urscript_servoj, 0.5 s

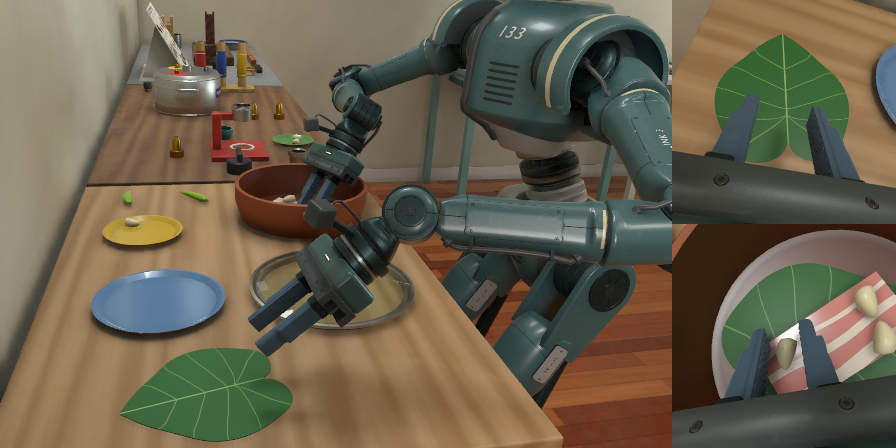R joints 55 44 -81 129 -150 73 59, 416 -77 33, 53 27 -80, 45 -89 0, 26. L joints 28 68 -35 102 -140 44 39, 570 414 79, 78 3 -62, 4 -100 0, 42. Torso joints 392. Base. Camera 662 1028 466, -24 -89 -38, -97 24 5
servoj([0.9596, 0.7601, -1.4099, 2.2446, -2.6199, 1.2690, 1.0314]) # right
rq_move(194) # right
servoj([0.4893, 1.1797, -0.6167, 1.7761, -2.4419, 0.7737, 0.6747]) # left
rq_move(157) # left
set_torso([0.392])
set_base([0.000, 0.000, 0.0000])

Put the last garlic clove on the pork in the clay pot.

servoj([1.0626, 0.7049, -1.3089, 2.2054, -2.5138, 1.3910, 1.0565]) # right
servoj([0.4900, 1.1790, -0.6171, 1.7750, -2.4415, 0.7738, 0.6737]) # left
